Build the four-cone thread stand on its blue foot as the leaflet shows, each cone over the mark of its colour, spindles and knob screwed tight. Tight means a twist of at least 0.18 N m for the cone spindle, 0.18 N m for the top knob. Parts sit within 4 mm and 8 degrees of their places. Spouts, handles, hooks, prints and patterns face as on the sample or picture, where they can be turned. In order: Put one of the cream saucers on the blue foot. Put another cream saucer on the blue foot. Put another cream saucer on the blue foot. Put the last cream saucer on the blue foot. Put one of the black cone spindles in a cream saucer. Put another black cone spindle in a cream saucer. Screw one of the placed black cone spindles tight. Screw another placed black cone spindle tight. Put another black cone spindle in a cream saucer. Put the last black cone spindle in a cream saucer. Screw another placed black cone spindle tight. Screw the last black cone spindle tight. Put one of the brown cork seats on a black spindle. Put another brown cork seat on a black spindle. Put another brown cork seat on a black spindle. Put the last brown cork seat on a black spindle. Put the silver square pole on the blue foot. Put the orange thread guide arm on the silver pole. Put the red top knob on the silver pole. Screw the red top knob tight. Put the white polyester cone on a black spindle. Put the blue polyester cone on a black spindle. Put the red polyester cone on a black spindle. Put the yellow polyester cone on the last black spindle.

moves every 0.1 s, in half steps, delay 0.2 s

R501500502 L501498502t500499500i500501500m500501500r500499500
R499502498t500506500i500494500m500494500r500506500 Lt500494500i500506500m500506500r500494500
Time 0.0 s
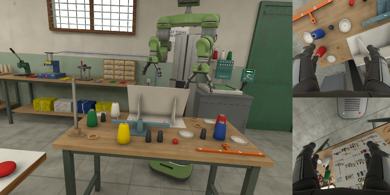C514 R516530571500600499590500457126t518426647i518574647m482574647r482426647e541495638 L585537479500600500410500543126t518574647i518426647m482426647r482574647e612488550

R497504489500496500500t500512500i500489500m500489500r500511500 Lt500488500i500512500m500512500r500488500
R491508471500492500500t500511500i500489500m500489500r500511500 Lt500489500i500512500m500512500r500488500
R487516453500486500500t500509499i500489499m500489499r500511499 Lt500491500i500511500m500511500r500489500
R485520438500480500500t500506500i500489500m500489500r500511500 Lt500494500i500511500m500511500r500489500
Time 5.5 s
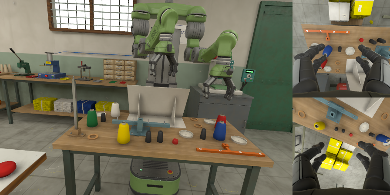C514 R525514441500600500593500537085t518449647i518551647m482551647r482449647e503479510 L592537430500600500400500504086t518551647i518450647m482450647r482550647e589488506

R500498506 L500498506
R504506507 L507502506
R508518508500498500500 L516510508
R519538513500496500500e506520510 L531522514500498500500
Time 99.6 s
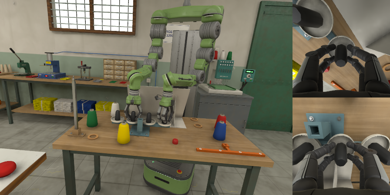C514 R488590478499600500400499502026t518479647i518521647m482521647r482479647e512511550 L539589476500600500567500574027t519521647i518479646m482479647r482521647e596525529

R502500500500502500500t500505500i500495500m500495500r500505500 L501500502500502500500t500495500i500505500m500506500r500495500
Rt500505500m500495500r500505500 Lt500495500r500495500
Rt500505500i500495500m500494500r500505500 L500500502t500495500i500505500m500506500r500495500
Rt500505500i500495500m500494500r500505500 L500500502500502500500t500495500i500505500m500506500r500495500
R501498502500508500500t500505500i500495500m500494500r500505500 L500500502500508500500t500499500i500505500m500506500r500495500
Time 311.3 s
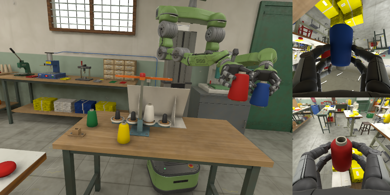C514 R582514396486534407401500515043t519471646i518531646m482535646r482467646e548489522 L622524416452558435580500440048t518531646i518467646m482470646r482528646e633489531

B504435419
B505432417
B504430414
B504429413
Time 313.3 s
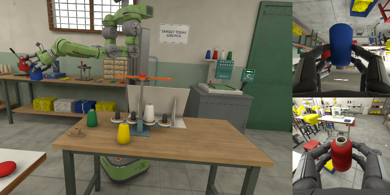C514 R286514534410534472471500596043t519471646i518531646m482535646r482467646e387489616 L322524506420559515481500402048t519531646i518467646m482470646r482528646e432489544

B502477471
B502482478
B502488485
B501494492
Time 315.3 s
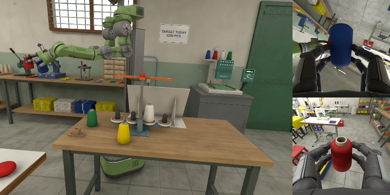C514 R269514565407534483482500598043t519471646i518531646m482535646r482467646e379489633 L323514526417530548474555421048t519531646i518467646m482470646r482528646e430494551

L606472465597510516500
L610476464596516518500
L614480465595522524500
L618484466592526528500
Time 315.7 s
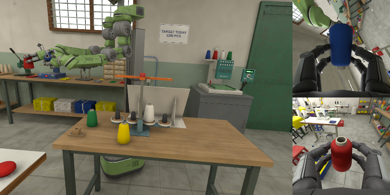C514 R269514565407534483482500598043t519471646i518531646m482535646r482467646e379489633 L345506518419485557464590473048t519531646i518467646m482470646r482528646e436499546

L621484463589532533500
L622486459585536538500
L623492455579540545500
L624496451572542551500
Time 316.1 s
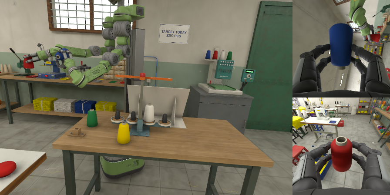C514 R269514565407534483482500598043t519471646i518531646m482535646r482467646e379489633 L369502510438436545448577538048t519531646i518467646m482470646r482528646e438507544

L625498447566542556500
L622502444559542560500
L618506441548540564500t499482494i501526493m501524493r501478493
L613508438537538567500i501526493m501524493r501478493
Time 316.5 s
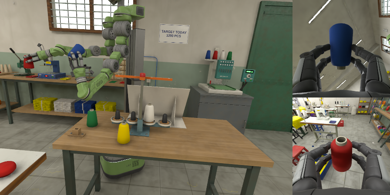C514 R269514565407534484482500598043t519471646i518531646m482535646r482467646e379489633 L392500500471407521446534577048t519531646i518467646m482470646r482528646e439517545

L612510434529534571500i501526493m501524493r501478493
L611514429523532572500i501525493m501524493r501478493e483494487
L609518427516528574500i501525493m501524493r501478493e482488481
L610522425511524579500i501525493m501524493r501478493
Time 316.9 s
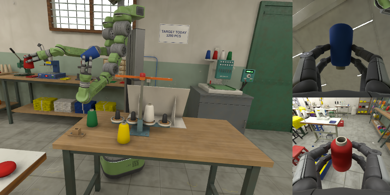C514 R269514565407534484482500598043t519471646i518531646m482535646r482467646e379489633 L418502486518402495464489593048t518531646i518467646m482470646r482528646e437522546

L607530428505518586500i501525493m501524493r501478493
L604542432498512590500i501525493m501524493r501478493
L597554436490504596500i501525493m501524493r501478493
L587564444486498597500i501525493m501524493r501478493
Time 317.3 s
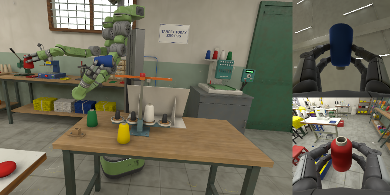C514 R269514565407534484482500598043t519471646i518531646m482535646r482467646e379489633 L445509468570431482495470595048t518531646i518467646m482470646r482528646e433516539

L571578456480488596500i501525493m501524493r501478493
L560592468476480593500i501525493m501524493r501478494
L548602481475470589500i501525493m501524493r501478494
L539604493477464583500i501525493m501524493r501478493
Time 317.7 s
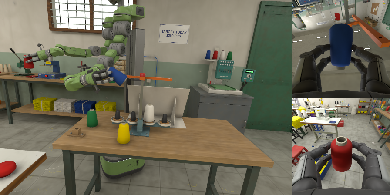C514 R269514565407534484482500598043t519471646i518531646m482535646r482467646e379489633 L461523458597479489507481598048t518531646i518467646m482470646r482528646e432510531

L534598505480462571500i501525493m501524493r501478493
L532586512483464560500i501525493m501524493r501478493
L533568525486470546500i501525493m501524493r501478493
L534548536491476535500i501525493m501524493r501478493
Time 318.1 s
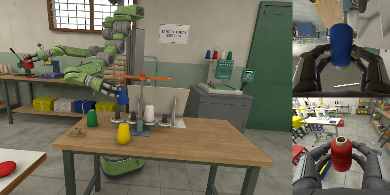C514 R269514564407534484482500598043t519471646i518531646m482535646r482467646e379489633 L470546457593534512488498599048t518531646i518467646m482470646r482528646e435504520

L540528554495486521500i501525493m501524493r501478493
L545512565498494510500i501525493m501524493r501478493
L547504574i501525493m501524493r501478493
L544498571i501525493m501524493r501478493
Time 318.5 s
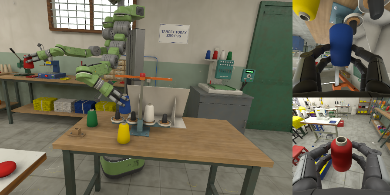C514 R269514564407534484482500598043t519471646i518531646m482535646r482467646e379489633 L476558463578558524471500596048t518531646i518467646m482470646r482528646e443508523

L535498556i501525493m501524493r501478493
L526498537i501525493m501524493r501478493
L514498518i501525493m501524493r501478494
L504498507500498500500i501525493m501524493r501478494
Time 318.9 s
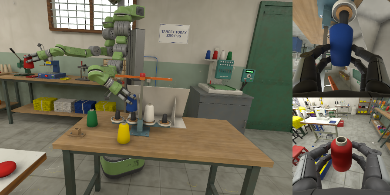C514 R269514565407534484483500598043t519471646i518531646m482535646r482467646e379489633 L486559478577559524471500596048t518531646i518467646m482470646r482528646e449518540

Li501525493m501524493r501478493
Li501525493m501524493r501478493
Li501525493m501524493r501478493
Li501525493m501524493r501478493
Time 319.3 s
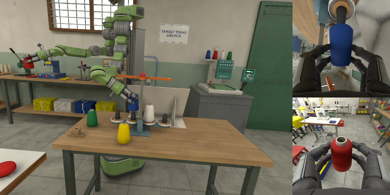C514 R269514564407534484482500598043t519471646i518531646m482535646r482467646e379489633 L487559479577559524470500595048t518531646i518467646m482470646r482528646e449518540

Li501525493m501524493r501478493
Li501525493m501524493r501478493
Li501525493m501524493r501478493
L502504500i501525493m501524493r501478494
L504512499i501525493m501524493r501478494
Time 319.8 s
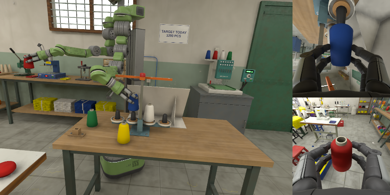C514 R269514565407534484482500598043t519471646i518531646m482535646r482467646e379489633 L487559479577559524470500595048t518531646i518467646m482470646r482528646e449518540

L506522500500502502500i501525493m501524493r501478493
L504528501i501525493m501524493r501478493
L501532502500500500500i501525493m501524493r501478493
L501532502i501525493m501524493r501478493
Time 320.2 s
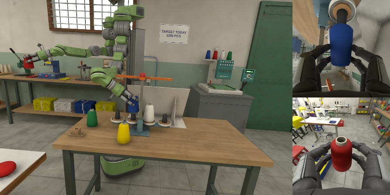C514 R269514565407534484482500598043t519471646i518531646m482535646r482467646e379489633 L487563478577559524470500595048t518531646i518467646m482470646r482528646e449518540

L501532502i501525493m501524493r501478493
L500532502i501525493m501524493r501478493
L499528504i501525493m501524493r501478494
L501520504i501525493m501524493r501478494
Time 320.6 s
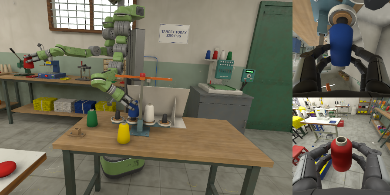C514 R269514565407534484482500598043t519471646i518531646m482535646r482467646e379489633 L487570478577559525470499595048t518531646i518467646m482470646r482528646e449519539

L501512502i501525493m501524493r501478493
L501508502i501525493m501524493r501478493
L501504502i501525493m501524493r501478493
Li501525493m501524493r501478493
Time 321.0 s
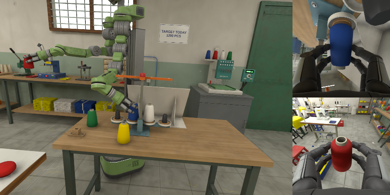C514 R269514565407534484482500598043t519471646i518531646m482535646r482467646e379489633 L487574478577559525470500595048t518531646i518467646m482470646r482528647e449519538

Li501525493m501524493r501478493
Li501525493m501524493r501478493
Lt500485496i501521495m501519495r501482495
Lt500494499i500508499m500508499r500493499
Rt500515496m501475494r501526492 Lt500501500i500499500m500499500r500501500
Lt500501500i500499500m500499500r500501500
Lt500502500i500499500m500499500r500501500
Lt500502500i500498500m500498500r500502500
Lt500505500i500495500m500494500r500506500
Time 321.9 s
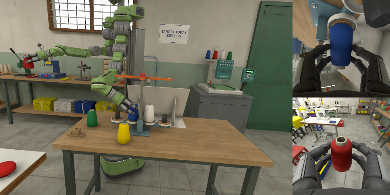C514 R269514565407534484482500598043t519471646i518531646m482535646r482467646e379489633 L487575478577559524470500595053t519533646i518465646m482468647r482530647e449519538

Lt500510500i500490500m500488499r500514499
Lt500508501i500493500m500490500r500512500
Li500497500m500494500r500508500
hold
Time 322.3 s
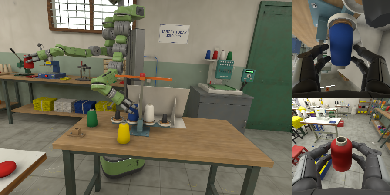C514 R269514565407534484482500598043t519471646i518531646m482535646r482467646e379489633 L487575478577559524470500595066t519540646i518458647m482461647r482538647e449519538

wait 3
L499498504
L494494500
L484486498
L471474493
L459466490500502500500
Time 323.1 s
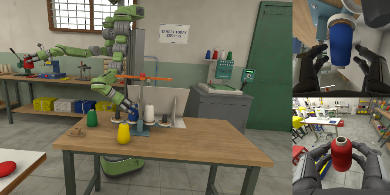C514 R269514565407534484483500598043t519471646i518531646m482535646r482467646e379489633 L486574478577559524470500595070t519543647i518457647m482457647r482543647e448519537

L455462489500512500500
L458462487500524500500
L464462480500540500500
L472462470500554500500
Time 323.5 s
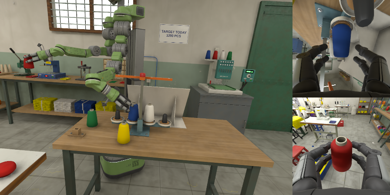C514 R269514564407534484483500598043t519471646i518531646m482535646r482467646e379489633 L478568475578559520476500597070t519543647i518457647m482457647r482543647e445518539

L484474459500558500500
L492490449498554500500
L498520442499554498500
L500544442499558498500
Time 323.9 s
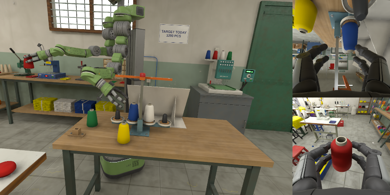C514 R269514565407534484483500598043t519471646i518531646m482535646r482467646e379489633 L473562468580559495507499600070t519543647i518457647m482457647r482543647e445521546

L497562448500562500500
L495566455500562502500
L494558466498554501500
L494548476498546501500
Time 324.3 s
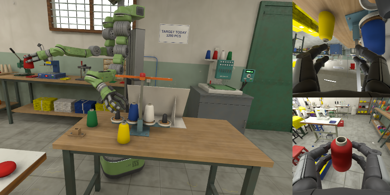C514 R269514564407534484482500598043t519471646i518531646m482535646r482467646e379489633 L472571454570559460550499587070t519543647i518457647m482457647r482543647e448526555

L496532484498532501500
L498520491498520500500
L499510496500510500500
L500504500
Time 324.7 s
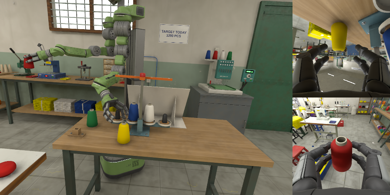C514 R269514565407534484483500598043t519471646i518531646m482535646r482467646e379489633 L470580448556558442572500569070t519543647i518457647m482457647r482543647e450527559

hold
hold
hold
L507502498
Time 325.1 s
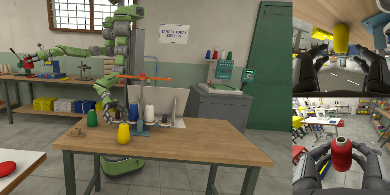C514 R269514565407534484482500598043t519471646i518531646m482535646r482467646e379489633 L470581448555559440574500567070t519543647i518457647m482457647r482543647e450527559

L511510490
L517516484
L520520478
L523524475
L522524477
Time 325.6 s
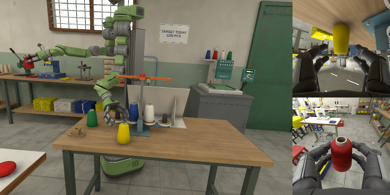C514 R269514565407534484482500598043t519471646i518531646m482535646r482467646e379489632 L472583445555559440574499567070t519543647i518457647m482457647r482543647e450527557

L522520479
L519518482500502502500
L514512487
L508508492
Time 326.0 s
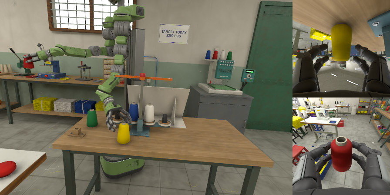C514 R269514565407534484482500598043t519471646i518531646m482535646r482467646e379489633 L477588439555559440574500567070t519543647i518457647m482457647r482543647e451525549

hold
hold
hold
hold
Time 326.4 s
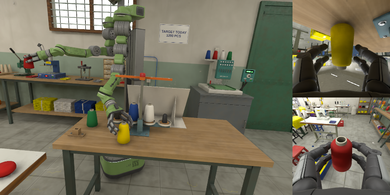C514 R269514565407534484482500598043t519471646i518531646m482535646r482467646e379489633 L478590438554559440575500567070t519543647i518457647m482457647r482543647e451525547

Lt500497500i500503500m500503500r500497500
Lt500495500i500505500m500505500r500495500
L501498502i500505500
Lt500495500i500505500m500505500r500495500
Lt500495500i500505500m500505500r500495500
Lt500495500i500505500m500505500r500495500
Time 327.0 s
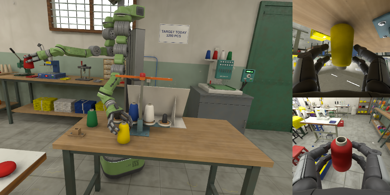C514 R269514565407534484482500598043t519471646i518531646m482535646r482467646e379489633 L478590438554559440575500567061t519539647i518461647m482461647r482539647e451525547

Lt500495500i500505500m500505500r500495500
Lt500501500i500505500m500505500r500495500
Lt500501500i500501500m500505500r500495500
Li500499500m500506500r500495500
